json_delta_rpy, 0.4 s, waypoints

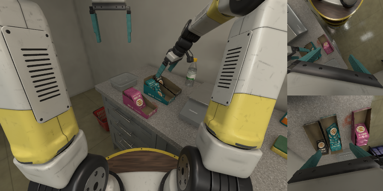R 649 -141 194, 33 33 -88, -70 71 0, 110. L 502 104 406, 0 0 -100, 0 100 0, 110. Camera -48 -2 509, 82 -2 -57, -2 -100 0

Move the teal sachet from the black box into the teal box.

{"right": {"position": {"x": -3.3, "y": -2.8, "z": 18.4}, "rotation": {"roll": 0.0, "pitch": 0.2, "yaw": 0.1}}, "left": {"position": {"x": 0.3, "y": 0.0, "z": -0.1}, "rotation": {"roll": 0.0, "pitch": -0.1, "yaw": 0.0}}}
